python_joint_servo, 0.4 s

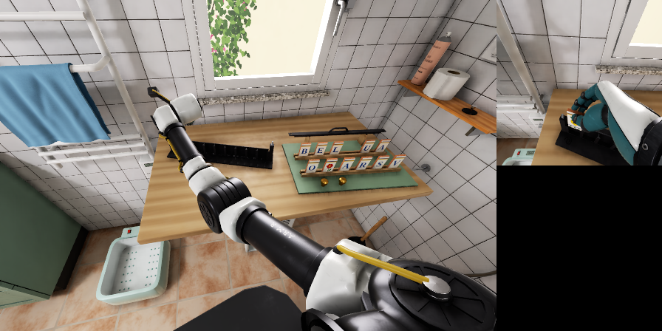R joints 61 -13 49 -16 -56 55, 779 -79 137, 36 43 -83, 83 -56 7, 2, tips 15 36 124, 24 54 126, 6 53 125, -10 43 56, -22 41 51. Torso joints 328. Base. Camera 91 -39 570, 62 -33 -72, -45 -89 2
arm.servo_j([1.066, -0.234, 0.848, -0.272, -0.981, 0.962])
arm.gripper.move(0.002)
arm.move_thumb(0.015, 0.036, 0.124)
arm.move_index(0.024, 0.054, 0.126)
arm.move_middle(0.006, 0.053, 0.125)
arm.move_ring(-0.010, 0.043, 0.056)
arm.move_little(-0.022, 0.041, 0.051)
torso.move(0.328)
base.move(0.000, 0.000, 0.000)

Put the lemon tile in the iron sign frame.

arm.servo_j([1.059, -0.233, 0.838, -0.275, -0.963, 0.966])
arm.gripper.move(0.000)
arm.move_thumb(0.014, 0.049, 0.120)
arm.move_index(0.023, 0.048, 0.123)
arm.move_middle(0.006, 0.046, 0.122)
arm.move_ring(-0.011, 0.043, 0.055)
arm.move_little(-0.021, 0.041, 0.052)
